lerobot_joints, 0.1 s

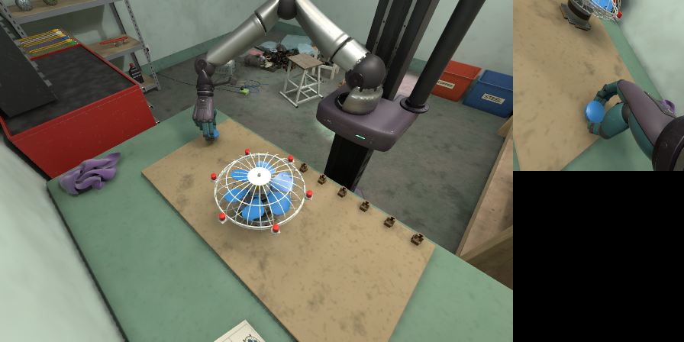R joints 89 65 54 80 -13 54 -88, 428 -370 44, 0 0 -100, 77 64 0, 42, tips 15 18 124, 24 75 125, 6 75 125, -10 41 57, -22 41 51. Torso joints 667. Base. Camera 795 263 626, -45 -48 -76, -70 71 -3
{"j1.pos": 89.0, "j2.pos": 65.4, "j3.pos": 54.5, "j4.pos": 79.9, "j5.pos": -13.4, "j6.pos": 54.2, "j7.pos": -88.1, "grip.pos": 44, "thumb_x.pos": 15.3, "thumb_y.pos": 18.0, "thumb_z.pos": 124.0, "index_x.pos": 23.8, "index_y.pos": 74.9, "index_z.pos": 125.2, "middle_x.pos": 6.3, "middle_y.pos": 74.9, "middle_z.pos": 125.1, "ring_x.pos": -10.1, "ring_y.pos": 41.3, "ring_z.pos": 56.8, "little_x.pos": -21.7, "little_y.pos": 41.3, "little_z.pos": 51.1, "t1.pos": 667.2, "forward.pos": 0.0, "left.pos": 0.0, "turn_left.pos": 0.0}

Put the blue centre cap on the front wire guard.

{"j1.pos": 89.3, "j2.pos": 58.9, "j3.pos": 57.3, "j4.pos": 84.1, "j5.pos": -11.0, "j6.pos": 54.9, "j7.pos": -84.3, "grip.pos": 29, "thumb_x.pos": 15.3, "thumb_y.pos": 31.0, "thumb_z.pos": 122.0, "index_x.pos": 23.0, "index_y.pos": 68.2, "index_z.pos": 124.2, "middle_x.pos": 6.4, "middle_y.pos": 68.6, "middle_z.pos": 123.1, "ring_x.pos": -10.4, "ring_y.pos": 41.5, "ring_z.pos": 56.8, "little_x.pos": -21.3, "little_y.pos": 41.3, "little_z.pos": 50.8, "t1.pos": 667.3, "forward.pos": -0.1, "left.pos": 0.1, "turn_left.pos": 0.0}
